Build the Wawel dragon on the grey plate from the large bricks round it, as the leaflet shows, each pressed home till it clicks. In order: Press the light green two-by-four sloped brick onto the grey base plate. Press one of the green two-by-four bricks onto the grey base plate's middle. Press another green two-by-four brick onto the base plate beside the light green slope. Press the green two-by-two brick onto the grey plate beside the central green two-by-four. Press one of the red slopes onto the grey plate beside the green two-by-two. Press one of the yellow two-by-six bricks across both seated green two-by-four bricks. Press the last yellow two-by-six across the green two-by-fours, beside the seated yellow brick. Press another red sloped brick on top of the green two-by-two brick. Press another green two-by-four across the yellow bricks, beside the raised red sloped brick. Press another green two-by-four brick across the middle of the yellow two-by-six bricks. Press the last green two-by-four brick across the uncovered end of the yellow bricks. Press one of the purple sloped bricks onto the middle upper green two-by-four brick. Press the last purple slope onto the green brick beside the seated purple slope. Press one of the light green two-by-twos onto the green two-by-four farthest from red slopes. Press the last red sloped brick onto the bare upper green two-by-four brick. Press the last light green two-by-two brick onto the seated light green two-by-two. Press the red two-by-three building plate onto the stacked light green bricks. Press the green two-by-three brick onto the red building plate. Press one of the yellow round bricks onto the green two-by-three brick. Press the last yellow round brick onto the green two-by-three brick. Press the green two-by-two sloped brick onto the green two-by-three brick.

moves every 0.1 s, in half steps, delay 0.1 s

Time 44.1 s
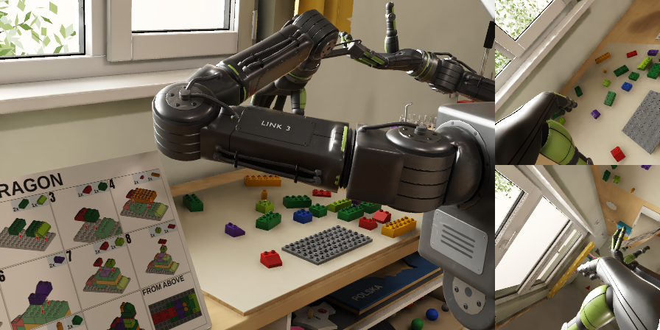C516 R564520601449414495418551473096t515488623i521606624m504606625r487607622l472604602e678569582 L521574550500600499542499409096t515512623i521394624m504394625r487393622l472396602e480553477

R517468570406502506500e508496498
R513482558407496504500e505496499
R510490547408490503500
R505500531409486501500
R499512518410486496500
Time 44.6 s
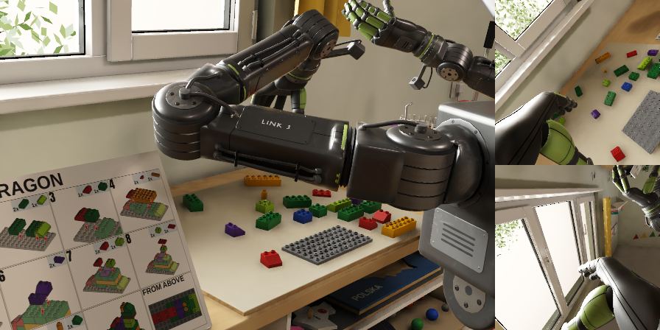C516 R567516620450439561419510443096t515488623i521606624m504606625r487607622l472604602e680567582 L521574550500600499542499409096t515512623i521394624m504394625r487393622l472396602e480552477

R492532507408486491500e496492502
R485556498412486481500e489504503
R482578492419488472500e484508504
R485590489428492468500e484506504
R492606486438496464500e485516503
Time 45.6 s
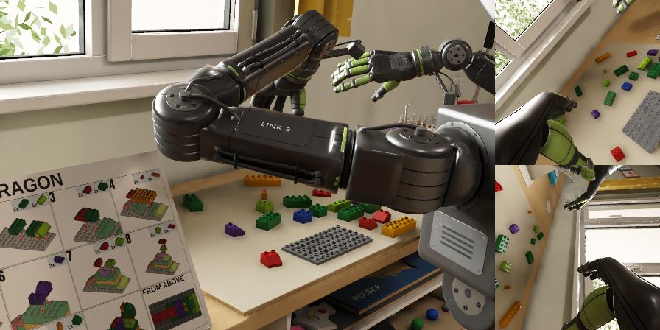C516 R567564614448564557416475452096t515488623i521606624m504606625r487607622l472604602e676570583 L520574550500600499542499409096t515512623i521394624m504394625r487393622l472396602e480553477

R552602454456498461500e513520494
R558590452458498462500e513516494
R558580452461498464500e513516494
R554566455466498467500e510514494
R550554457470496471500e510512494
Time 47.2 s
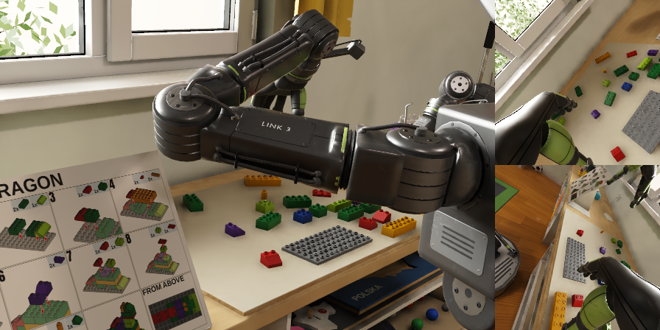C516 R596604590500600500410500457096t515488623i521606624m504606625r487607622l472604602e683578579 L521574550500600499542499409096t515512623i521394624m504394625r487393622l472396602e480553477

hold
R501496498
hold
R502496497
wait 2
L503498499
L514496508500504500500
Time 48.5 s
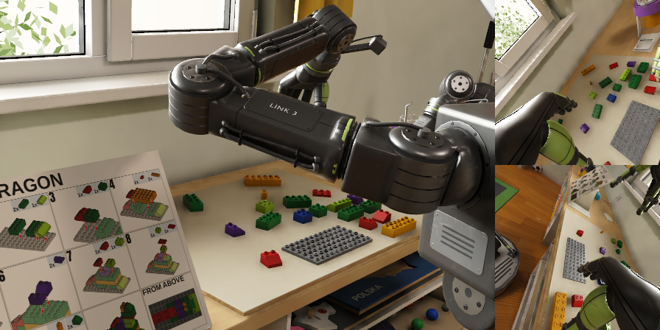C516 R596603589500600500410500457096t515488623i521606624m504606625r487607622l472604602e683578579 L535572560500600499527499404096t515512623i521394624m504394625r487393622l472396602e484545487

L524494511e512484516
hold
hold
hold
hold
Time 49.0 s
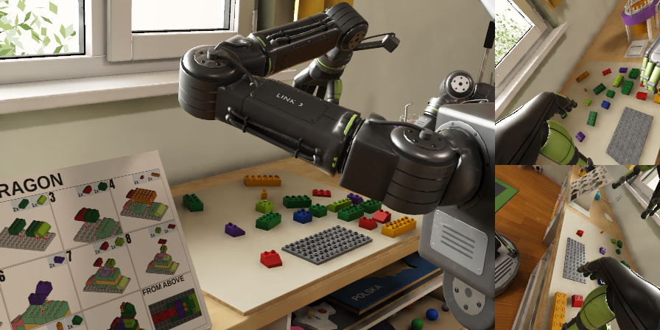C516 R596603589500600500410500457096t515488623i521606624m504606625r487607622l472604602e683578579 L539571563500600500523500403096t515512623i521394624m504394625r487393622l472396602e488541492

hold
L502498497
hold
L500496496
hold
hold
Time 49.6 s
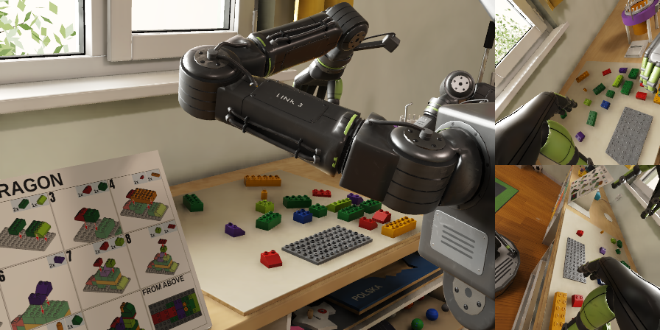C516 R596603589500600500410500457096t515488623i521606624m504606625r487607622l472604602e683578579 L540571563500600500523500403096t515512623i521394624m504394625r487393622l472396602e487541492

hold
B502498503
B508491515
B517481532
B526471549
B533465559
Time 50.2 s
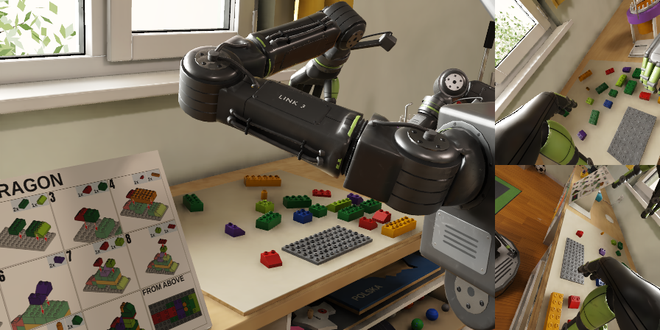C516 R592603592500600501412500453096t515488623i521606624m504606625r487607622l472604602e680578587 L537570563500600500528500404096t515512623i521394624m504394625r487393622l472396602e489541491

R503502507 B537462565
B537462565
B533465560
B526472549
B518481535
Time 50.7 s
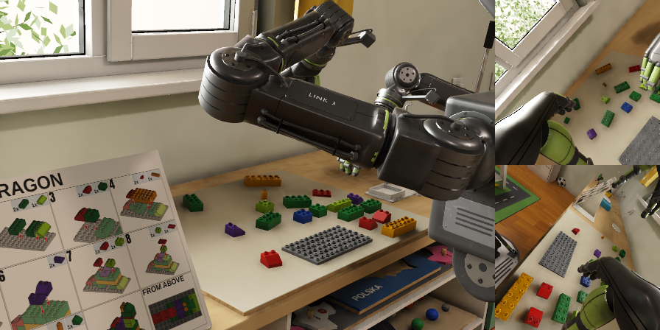C516 R574604612500600499425500434096t515488623i521606624m504606625r487607622l472604602e661578625 L527571571500600499549499413096t515512623i521394624m504394625r487393622l472396602e497541488

B509491516
hold
hold
L502498499
hold
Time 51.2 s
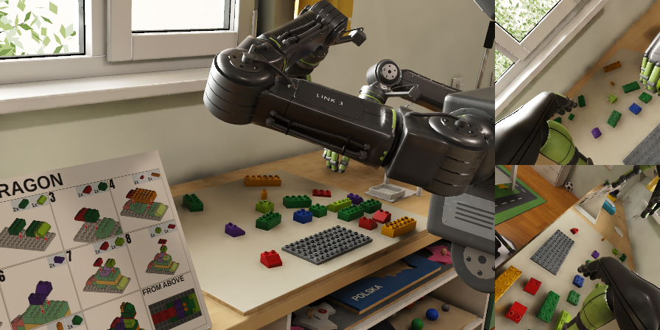C516 R568603615500600500429500429096t515488623i521606624m504606625r487607622l472604602e654578634 L524571571500600500554500416096t515512623i521394624m504394625r487393622l472396602e498541486

hold
hold
hold
hold
hold
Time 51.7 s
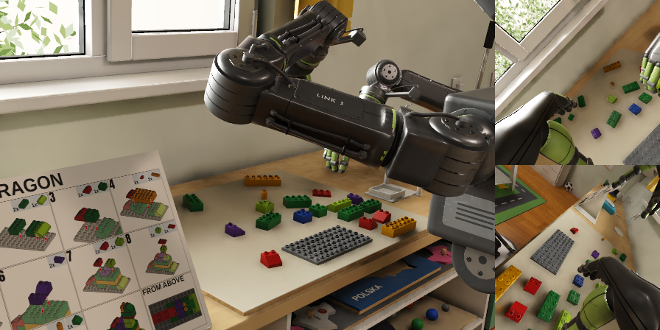C516 R568603615500600500429500429096t515488623i521606624m504606625r487607622l472604602e654578634 L524571572500600500554500416096t515512623i521394624m504394625r487393622l472396602e499541487

Li499500500m500513500r500505501
Li497500500m500539491r500528499l501515506
Li495500500m501556468r501560478l505546502
Li495500500m502547454r502559452l507563478
Lm502523460r504535447l506547454
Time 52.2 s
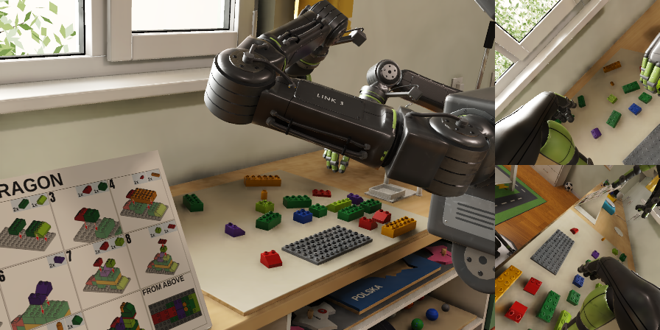C516 R568603615500600500429500429096t515488623i521606624m504606625r487607622l472604602e654578634 L524571572500600500554500416083t515512623i518395624m504433615r486425619l473414609e499541487

Lr502508466l504519457
Lm500501492l500501478
Ll501500496
Lm500500499r500500499l500500498
hold
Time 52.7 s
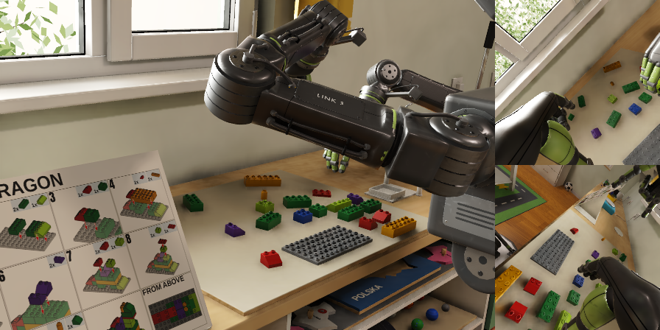C516 R568603615500600500429500429096t515488623i521606624m504606625r487607622l472604602e654578634 L524571572500600500554500416072t515512623i515395624m506456574r490460566l479462561e499541487

Rm500497500 Ll500499498
Ri498500500m500480498r500487501l500497502
Ri496500500m500453483r500460494l502476507
Ri495500500m502444459r502439468l506444494
Rm502460454r503449451l507439465
Ri498500500m502484467r502475453l504462454
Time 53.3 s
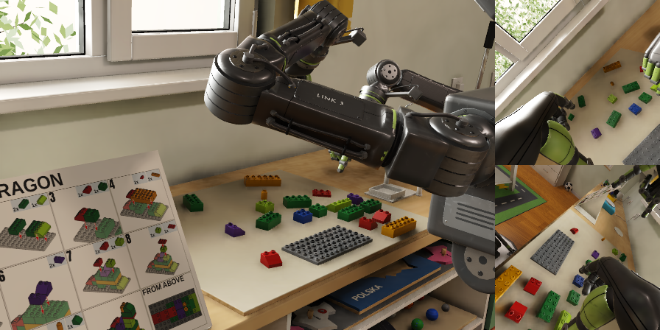C516 R568603615500600500429500429075t515488623i517605624m505551597r488553604l476562605e654578634 L524571572500600500554500416072t515512623i515395624m506456574r490460566l479461560e499541487

Rr501495474l502490464
Rm500500496l500500488
Rl501500498
Rr500500499l501500498
Rl501500498
hold
Rl500501499
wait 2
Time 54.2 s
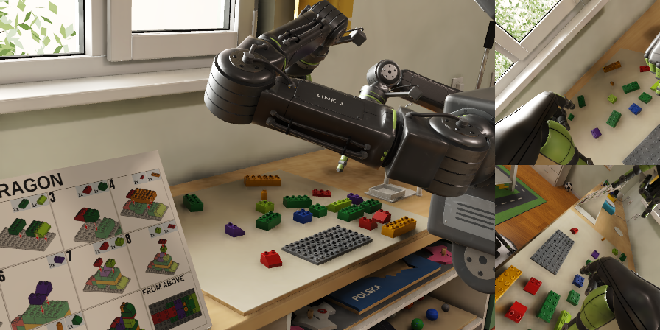C516 R568603615500600500429500429072t515488623i516605624m506544575r490540566l479539560e654578634 L524571572500600500554500416072t515512623i515395624m506456574r490460566l479461560e499541487

R511496504500508500500t500505501i500495501 L510502512500510500500t500495502i500510502
R523494509500520500500t500512501i500489501 L521510527500520500500t500488502
R540500516500532500500t500513501i500487501 L535522544500532500500t500489501i500509501
R551508519500542500500t500513500i500487500 L544534557500540500500t500490500i500505500
R563518525500552500500t500512500i500487500 L553548571500550500500t500498500i500504500
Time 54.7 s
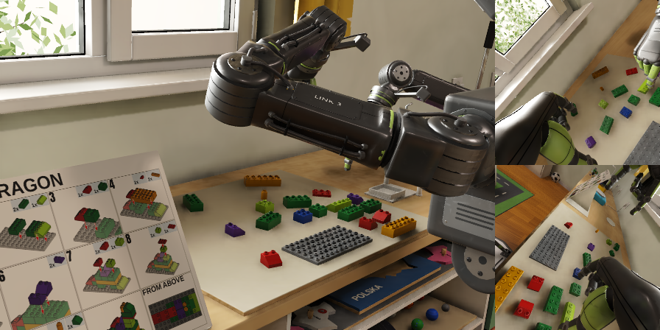C516 R574604618500600500418500443053t515500624i516593625m506544575r490540566l479539560e661577634 L529575579501600500538499408055t515501625i515405626m506456574r490460566l479461560e499543491

R572526528500560500500t500513500i500487500 L556558578501556502500i500501500
R574530528502560499500t500505500i500496500l500500499 L559566581501560502500t500493501i500508501m500500499r500500499l500500499e513544570
R570532527502558499500t500513499i500488499m500500498r500501498l500500498 L562568581503560500500t500497500i500502500m500500501r499500500e519542571
R558532521500550500500t500503500i500497500m501500500r500501500l500500499 L559572581502558499500t500493500i500508500m500500499r500500499
R546530516500538500500t500503500 L558574580502558499500t500502499i500497499m500500501r500500501
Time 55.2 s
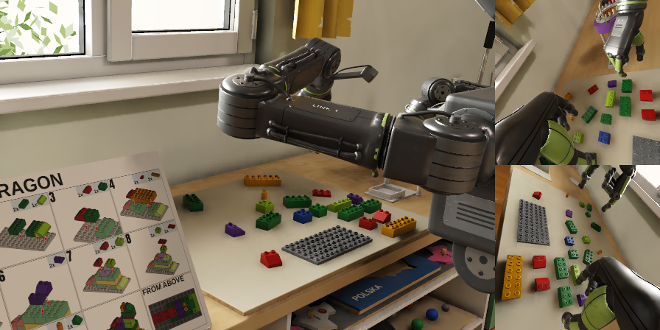C516 R593612626500600500400500493029t515516624i516576625m506544574r490540565l479539559e689573627 L545591600500600499487499401046t515495625i515412626m506456574r490460566l478461559e502553510

R529524509502524499500t500504500i500495500m500499500r500500501 L556578578501558502500t500494500i500506500m500500499r500500499
R517520504503514500500t499500500i500501500m499500500l500500501 L555582577503556500500t500503500i500496500m500500501r500500501
R508510501500508500500 L553584571502552499500
R503502497t500498500 L548584565502548499500
L537576550503538500500t500502499
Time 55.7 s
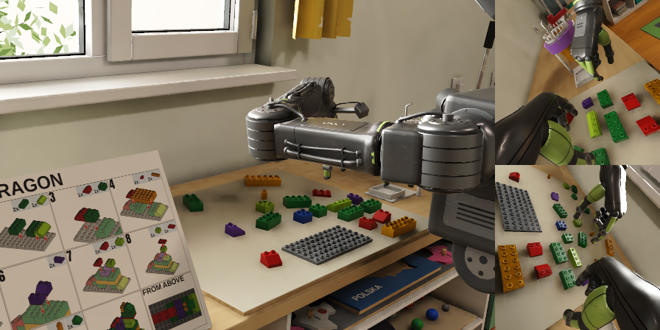C516 R598617628500600500401500510028t515517624i516577625m506544574r490541566l478539560e698569622 L561615623500600499437500422048t515496625i515410626m506456575r490460566l478461559e518571535

L527568535501526502500
L514552517501516502500e533514527
L508536506e515500511
L501514502503502500500e505496506
hold
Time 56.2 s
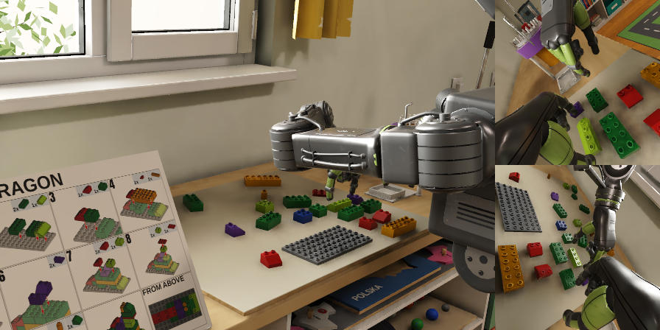C516 R598617628500600500400500510028t515517624i516577625m506544574r490541566l478539560e698569622 L565628628500600500427500432049t515497624i515410626m506456575r490460566l478461559e526576541

L499498498500500500500
hold
hold
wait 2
L499496496
hold
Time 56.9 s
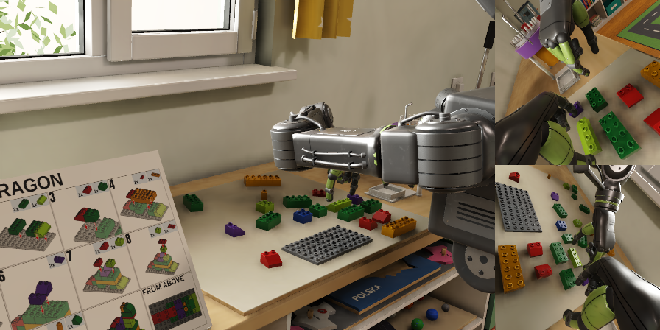C516 R598617628500600500400500510028t515517624i516577625m506544574r490541566l478539560e698569622 L565628628500600500427500432049t515497624i515410626m506456575r490460566l478461559e526576541

L497496497
hold
hold
hold
L503516497
L503532497
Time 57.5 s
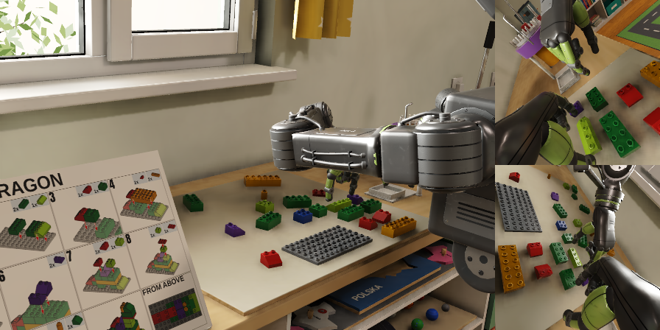C516 R598617628500600500400500510028t515517624i516577625m506544574r490541566l478539560e698569622 L565628628500600500427500432049t515497624i515410626m506456575r490460566l478461559e526576541

L503532497
R497498497 L500522497
L500512497
R500498497
hold
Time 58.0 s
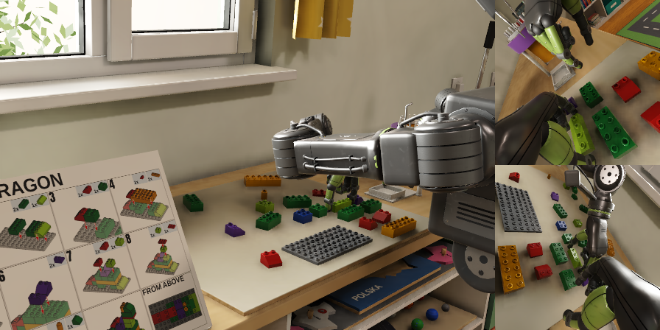C516 R598617628500600500400500510028t515517624i516577625m506544574r490541566l478539560e697570622 L565635628500600500427500432049t515497624i515410626m506456575r490460566l478461559e527580541

hold
hold
L499498498t500493501i500504500
L499500498
Lt500494500
L500498497i500504500
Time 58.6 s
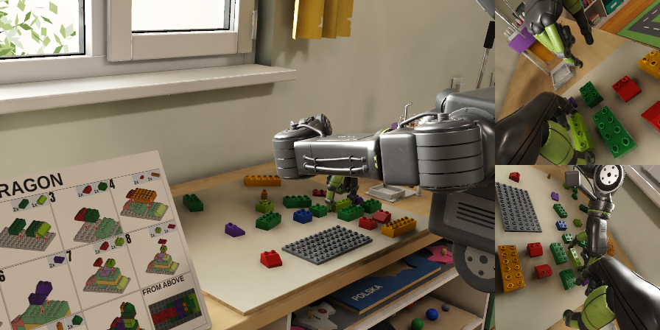C516 R598617628500600500400500510028t515517624i516577625m506544574r490541566l478539560e698569622 L565635628500600500427500432043t515493625i515412626m506456575r490460566l478461559e528580541

Li500504500
Lt500496500i500504500
Lt500497500i500503500m500500499
Lt500490500i501509500m500500497r500499498l501500499
Lt500484499i501516499r500500497l501500497
Lt500483498i501517499m500500497
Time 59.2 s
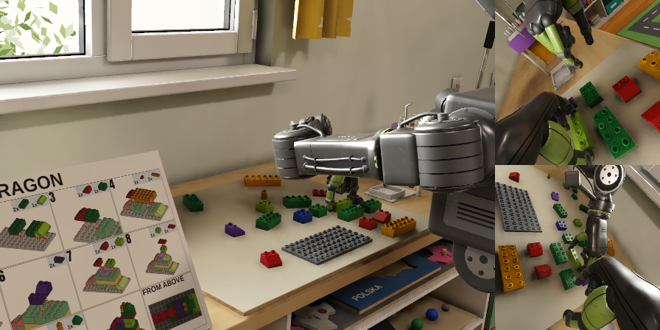C516 R598617628500600500400500510028t515517624i516577625m506544574r490541566l478539560e698569622 L565635628500600500427500432039t515490624i515414625m506456574r490460566l479461559e528580541

L500496497t501482498i501518499m500500497r500500497
L500484497m500500497r500500497l500500498
L499470493500498500500i501519498m500500497l501500498
L492458478500488500500m500500497r500500497l500499498
L482452457500474500500i502518498m500500497l500499498e444462459
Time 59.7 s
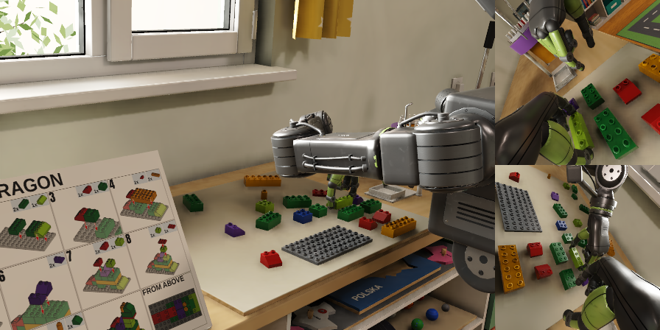C516 R598617628500600500400500510028t515517624i516577625m506544574r490541566l478539560e698569622 L565632628500600500427500432037t515488625i515415626m506456569r490460561l479461555e527578541

L473454431501458502500
R496496495 L466460411500444500500m500500497r500499497l500499498
R485492492501510502500 L464470399500436497500
R470492486501520502500 L465478395500434497500
R451498476502532499500 L464486394499432498500m500499498r499499499l500499499
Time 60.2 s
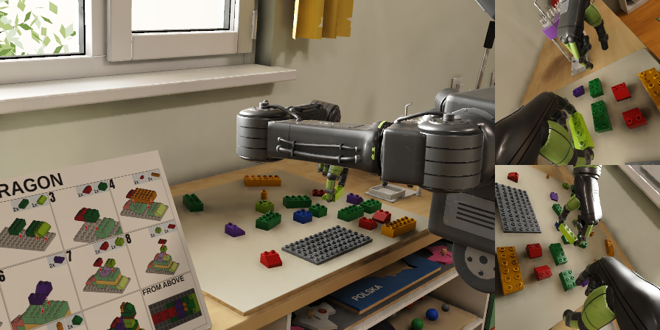C516 R597617627500600500401500513028t515517624i516577625m506544574r490541566l478539560e697570623 L557622609499600500460500408038t515489625i515416625m506456564r490459558l479459552e508567523

R434508469500542497500 L461490394499430498500
R421516463502552499500 L460494395500432500500
R412522459501558502500e366562528 L461498394500432500500r500498499
R419522461501552502500 L461506394499430498500
R437522470501542502500 L463510395499432498500
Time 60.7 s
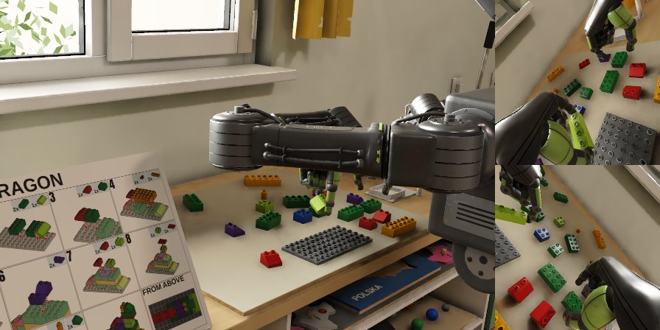C516 R579620619500600500414501550029t515517624i516577625m506544574r490541566l478539560e673583631 L547620581500600501521501402038t515489625i515416625m506455562r490458556l478458551e499566501

R458522478501528502500 L466514405497440500500e493512458
R475520487502518499500 L472520418497448500500e497510469
R489510494 L479526442497460500500e499520477
R497502497500502500500 L487530461497474500500e501522486
L494528481497488500500
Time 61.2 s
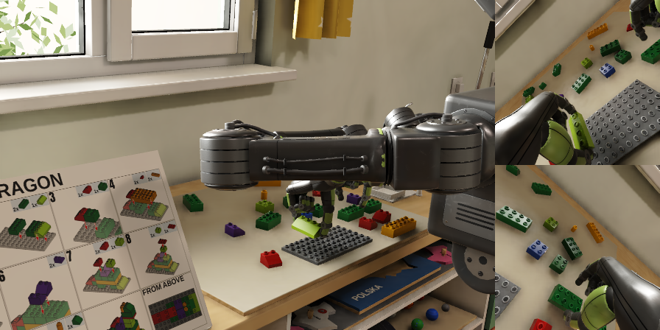C516 R568625615500600500428500570029t515517624i516577625m506544574r490541566l478539560e654591630 L538625558501600501568500427038t515489625i515416625m506455562r490457556l478458551e497571489

L499522493498496501500
L500514497
L502508499498500501500
hold
hold
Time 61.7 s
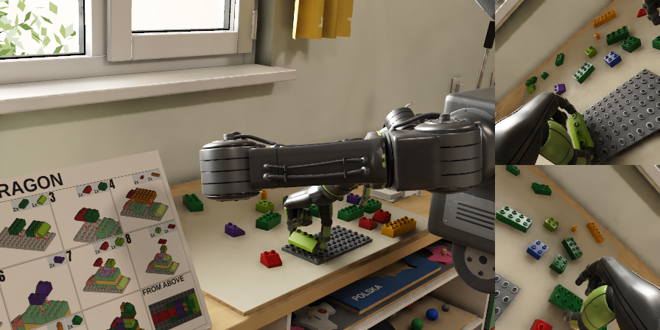C516 R568625615500600500428500570029t515517624i516577625m506544574r490541566l478539560e655591630 L538629556500600500571500429038t515489625i515416625m506455562r490457556l478458551e497573489

hold
hold
hold
R503498500 L501498502
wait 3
R502516499t500505500i499496500 L503500497
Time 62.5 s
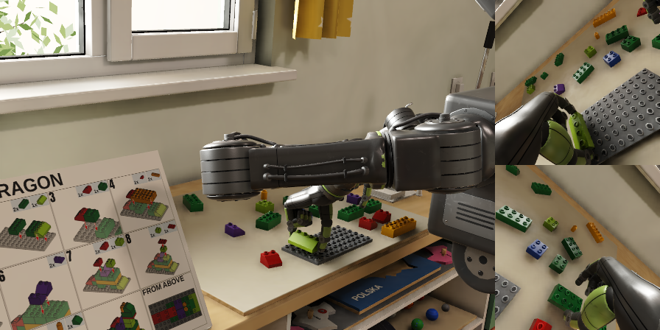C516 R569625615500600500428500570029t515517624i516577625m506544574r490541566l478539560e655591630 L538630557500600500571500429038t515489625i515416625m506455562r490457556l478458551e497574489

R502532499 L502504496497502500500
R502532499t500505500i500496500 L502508496
R500522500t500504500i500496500 L502508499
R500512500t500503500i500496500 L502506499
Rt500503500i500496500 L502506499
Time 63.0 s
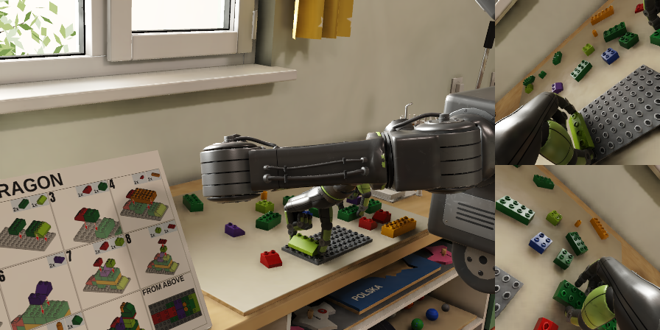C516 R568632615500600500428500570020t515523624i515573625m506543574r490541566l478539560e656594629 L538631556500600499570499429038t515489625i515416625m506455562r490457556l478458551e497574490

Rt500503500i500496500 L502506499
Rt500504500i500496500 L502504499
Rt500504500i500496500 L502506499
Rt500503499 L502510499
R500498497t500509498i501490498m501500498r500500498l501500498
Rt501515496i502484496m501500497r500500497 L500508497t503482498i501517499
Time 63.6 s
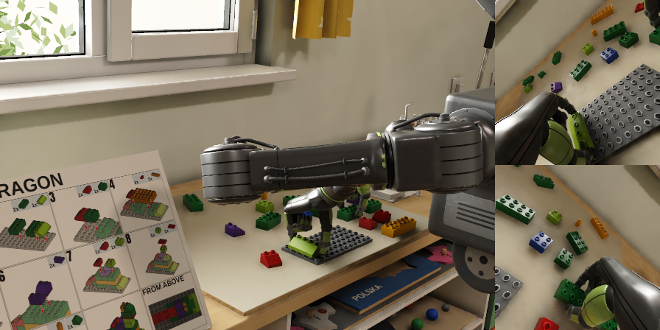C516 R569632615500600500428500570016t515526624i515570626m506543574r490541566l478539560e656594629 L538632556500600499570499429038t515489625i515416625m506455562r490457556l478458551e497575489

Rt501515496i502483495m500500497l501501497
Rt502517495i502483495m500500497r500500497
Rm500500497r500500497l501500498
Rm500500497r500500497l500500498
Rm500500497r500500497l500500498 L500506497
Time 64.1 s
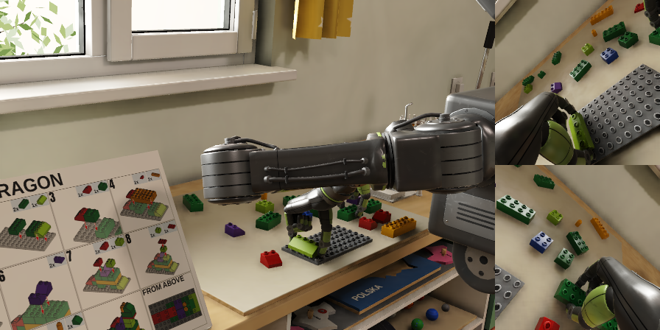C516 R569632615500600500428500570014t515527624i515568625m506544569r490540561l479540556e656594629 L538632556500600499570499428038t515489624i515416625m506455562r490457556l478458551e497575489

L500500497
Rm500500497r500501497l500501498 L500494497
L502492499
Rm500500497r500501497l500501498 L502494499503498500500
L502498499
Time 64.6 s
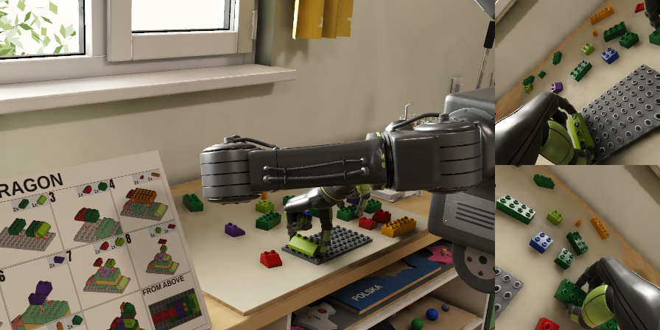C516 R568632615500600500428500570014t515527624i515568625m506544565r490541558l478541553e656594629 L538631556500600499570499429038t517489625i515416626m506455562r490457556l478458551e497575489

L502504499500500500500
Rm500501499r499501499l500501499 L502506499
L502506499
L502506499
L502508499
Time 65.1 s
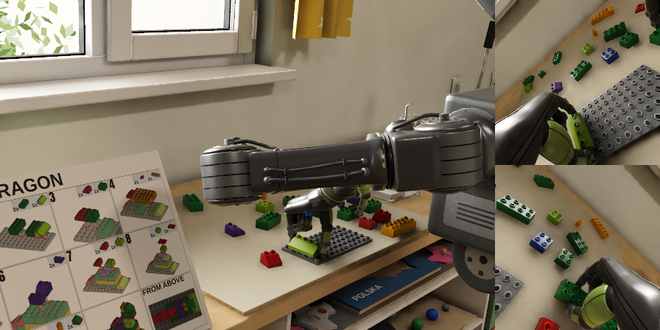C516 R568632615500600500428500570014t515527624i515568625m506545563r490542556l478542551e656594629 L538632556500600499570499429038t516489625i515416626m506455562r490457556l478458551e497575489

hold
Lt500482498
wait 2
L500500497
L500494497
L500492497501504502500
L502492499501506502500
L502498499
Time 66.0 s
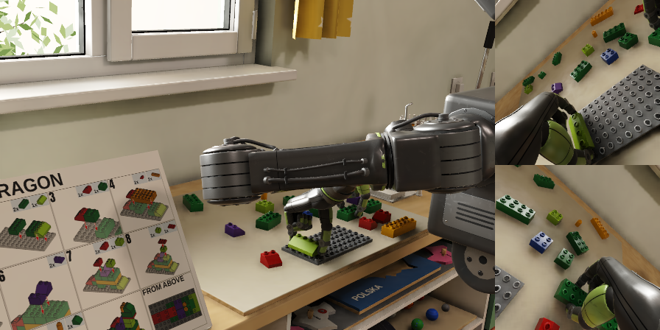C516 R568632615500600500428500570014t515527624i515568625m506545563r490542556l478542551e656594629 L538631556500600500569500428038t516489624i515416626m506455562r490457556l478458551e497575489

L502504499
L499506498
L499506498
L499506498
L502510499
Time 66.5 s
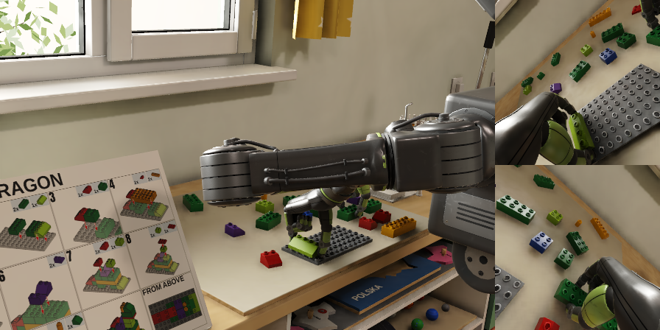C516 R569632615500600500428500570014t515527624i515568625m506545563r490542556l478542551e656594629 L538632556500600500568500427038t516489624i515416626m506455562r490457556l478458551e497575488

hold
L500508497
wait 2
L500500497e500492506
L500494497e498490504
L502492499501498502500
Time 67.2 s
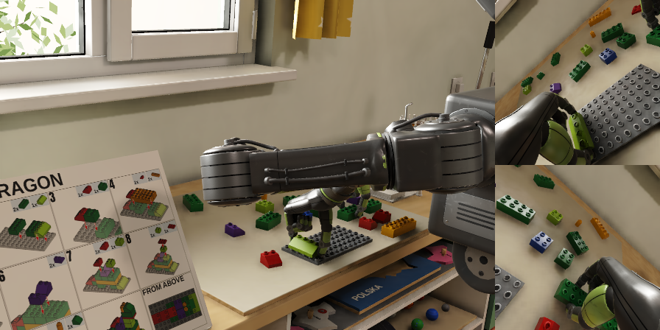C516 R569632615500600500428500570014t515527624i515568625m506545563r490542556l478542551e656594629 L538632556500600499569499427038t515489624i515416626m506455562r490457556l478458551e497575488

L502492499501496502500
L502498499
L502504499
L500506500
L500504500
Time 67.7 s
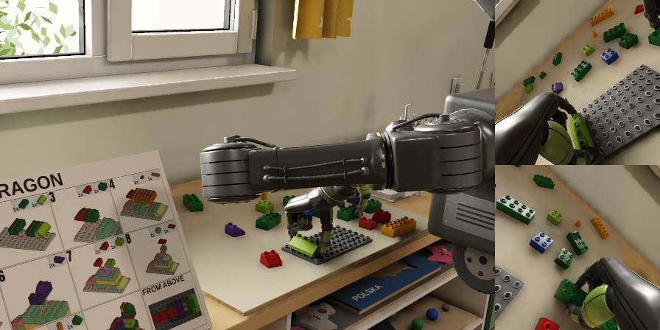C516 R568632615500600500428500570014t515527624i515568625m506545563r490542556l478542551e656594629 L538632556500600500570500428038t515489624i515416626m506455562r490457556l478458551e497575489

Rt500517496r500501500 L502506499
L502510499
hold
L500508497
hold
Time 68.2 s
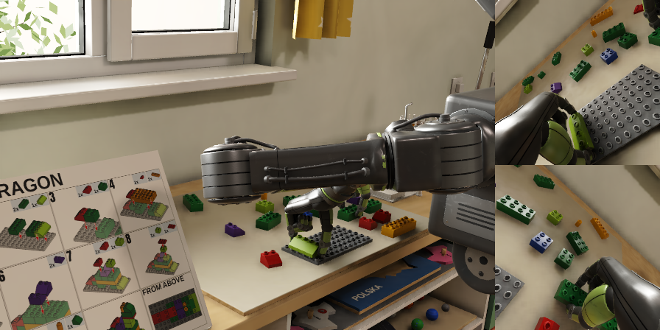C516 R569632615500600500428500570014t514527624i515568625m506545563r490543556l478542551e656594629 L538632556500600500570500428038t514489624i515416626m506455562r490457556l478458551e497575489

hold
L500502497
L500496497
Rt503517495 L500496497501498502500
hold
L502498499502498499500
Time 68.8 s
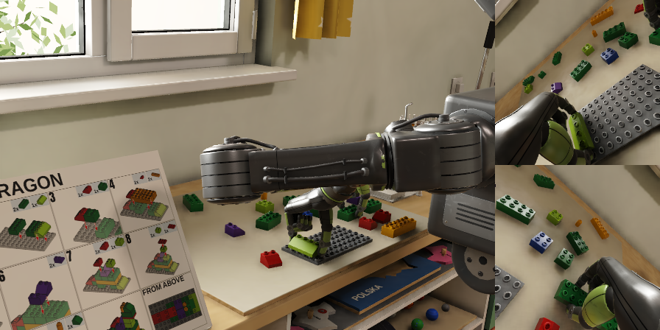C516 R568632615500600500428500570014t514527624i515568625m506545563r490543556l478542551e656594629 L538632556500600500570500429038t515489624i515416626m506455562r490457556l478458551e497575489

hold
L500500500
hold
hold
L502498499
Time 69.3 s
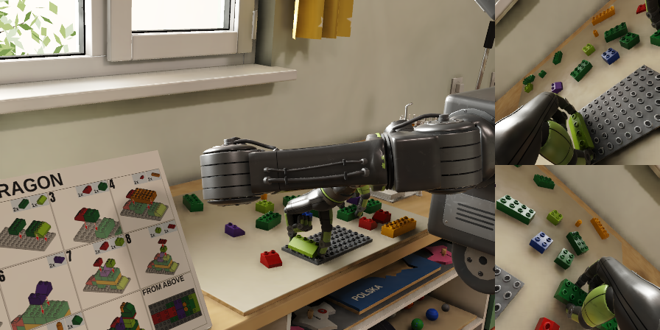C516 R568632615500600500428500570014t515527624i515568625m506545563r490543556l478542551e656594629 L538632556500600500571500429038t515489624i515416626m506455562r490457556l478458551e497575489

hold
L502498499498500501500
hold
L500498500500500503500
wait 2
L500500497500502500500
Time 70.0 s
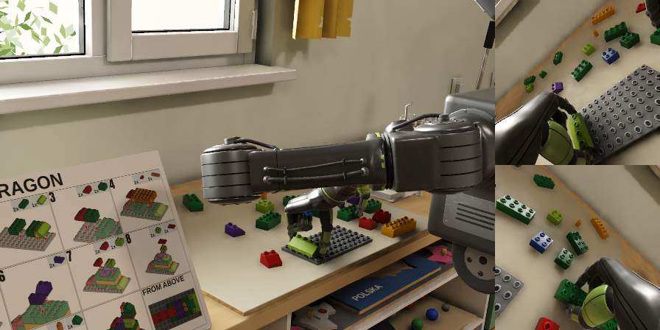C516 R568632615500600500428500570014t515527624i515568625m506545563r490543556l478542551e656594629 L538632556499600499571500429038t515489624i515416626m506455562r490457556l478458551e497575490

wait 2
L499500498
hold
L499500498500500500500
L502500499
hold
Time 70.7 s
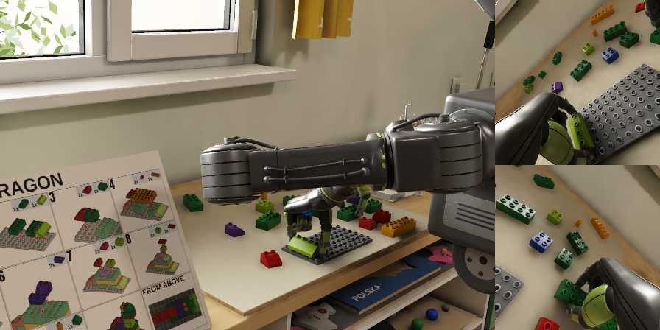C516 R568632615500600500428500570014t515527624i515568625m506545563r490543556l478542551e656594629 L538632556500600499570500429039t516489624i515415626m506455562r490457556l478458551e497575489

Lt501486499i501513499
Lt500495500i500504500
Lt500501500i500499500
Lt500504500i500497500
Lt500506500i500496500
Lt500510500i500493500m500501505r500502503l501502502
Lt500510500i500496500m500501506l500501503
Lt500505500m500500506r500502507l501502505
